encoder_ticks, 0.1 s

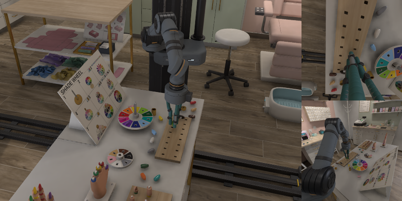R joints 47 -61 49 78 -17 62 -42, 603 -14 55, 0 -1 -100, 62 -78 1, 18. Torso joints 703. Base. Camera 1769 -139 985, -82 1 -57, 1 100 1
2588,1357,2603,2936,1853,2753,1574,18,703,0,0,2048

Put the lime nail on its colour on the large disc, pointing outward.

2674,1319,2528,3030,1866,2733,1677,0,703,0,0,2048
